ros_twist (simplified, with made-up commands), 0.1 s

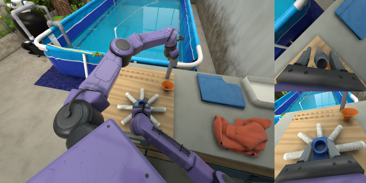R 357 292 95, 61 57 -54, 68 -73 0, 46. L 722 361 179, 32 -12 -94, -34 -94 0, 60. Base. Head 47 53. Camera 102 55 678, 41 44 -80, 73 -68 0

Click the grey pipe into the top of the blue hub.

right_twist: {linear: {x: 0.000, y: 0.000, z: 0.000}, angular: {x: 0.00, y: 0.00, z: 0.00}}
right_gripper: {position: 0.035}
left_twist: {linear: {x: 0.001, y: 0.000, z: -0.015}, angular: {x: 0.00, y: 0.00, z: 0.00}}
left_gripper: {position: 0.060}
cmd_vel: {linear: {x: 0.000, y: 0.000}, angular: {z: 0.00}}
head: {pan: 0.00, tilt: 0.00}
